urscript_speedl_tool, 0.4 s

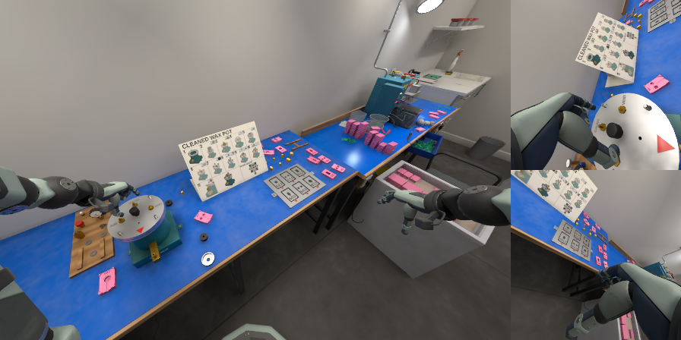R 396 426 275, 2 100 -1, -8 1 100, 81, tips 13 -10 103, 18 89 104, 3 90 105, -11 90 102. L -412 456 336, 0 100 2, -7 2 -100, 47, tips 13 0 101, 13 -84 105, 5 -36 62, -9 -34 55. Base. Camera 1503, 0 67 74, 100 0 0

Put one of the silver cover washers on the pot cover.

speedl(in_tool([-0.003, 0.000, 0.001, 0.00, 0.00, 0.00]), a=5) # right
rq_move(0) # right
set_thumb([0.000, 0.000, 0.000]) # right
set_index([0.000, 0.000, 0.000]) # right
set_middle([0.000, 0.000, 0.000]) # right
set_ring([0.000, 0.000, 0.000]) # right
speedl(in_tool([0.022, 0.006, -0.065, -0.03, -0.01, -0.78]), a=5) # left
rq_move(181) # left
set_thumb([0.003, -0.026, -0.011]) # left
set_index([0.000, 0.034, -0.031]) # left
set_middle([0.000, 0.000, 0.000]) # left
set_ring([0.000, 0.000, 0.000]) # left
set_base([0.000, 0.000, 0.000])
